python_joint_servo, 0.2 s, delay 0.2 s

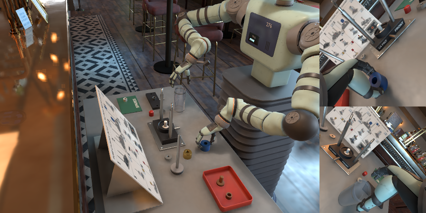R joints 49 60 -74 138 53 -102 124, 349 -163 162, 0 0 -100, 100 0 0, 74, tips 13 -4 105, 20 82 105, 5 83 105. L joints 43 46 -88 117 30 -88 125, 347 137 27, 0 0 -100, -100 0 0, 36, tips 13 -14 104, 20 -63 105, 5 -63 105. Torso joints 351. Base. Camera 783 818 750, -26 -78 -56, -95 31 1
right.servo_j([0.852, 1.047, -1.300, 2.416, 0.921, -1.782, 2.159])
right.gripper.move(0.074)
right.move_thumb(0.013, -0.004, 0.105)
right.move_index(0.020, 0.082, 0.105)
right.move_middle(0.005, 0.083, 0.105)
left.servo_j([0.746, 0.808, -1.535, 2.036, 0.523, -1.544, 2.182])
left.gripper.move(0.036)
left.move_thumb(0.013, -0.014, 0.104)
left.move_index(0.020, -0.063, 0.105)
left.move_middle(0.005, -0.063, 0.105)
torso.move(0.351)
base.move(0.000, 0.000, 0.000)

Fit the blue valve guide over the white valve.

right.move_thumb(0.013, -0.005, 0.105)
left.servo_j([0.751, 0.816, -1.525, 2.057, 0.541, -1.562, 2.181])
left.gripper.move(0.021)
left.move_thumb(0.013, -0.022, 0.103)
left.move_index(0.020, -0.059, 0.105)
left.move_middle(0.005, -0.059, 0.104)
